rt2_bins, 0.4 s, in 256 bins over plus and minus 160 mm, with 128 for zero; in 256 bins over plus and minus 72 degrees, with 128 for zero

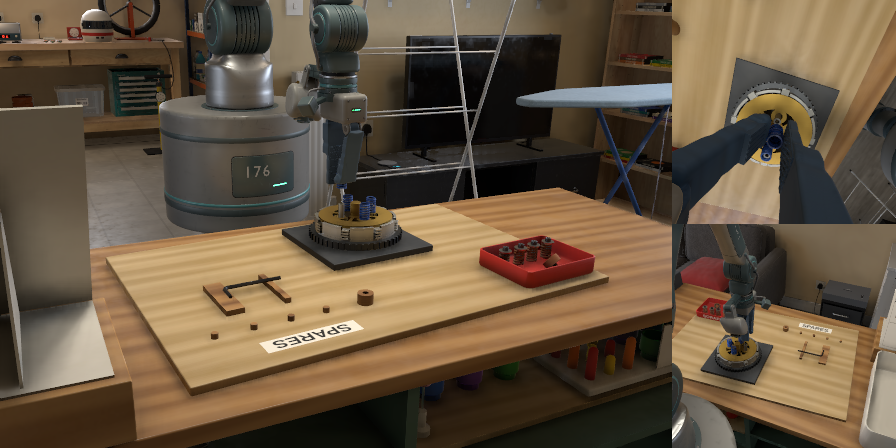R 481 -1 139, 1 0 -100, -100 0 -1, 17. Base. Camera 1462 -563 431, -82 47 -32, 49 87 1

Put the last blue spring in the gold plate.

0 129 127 109 128 128 128 255 128 128 128
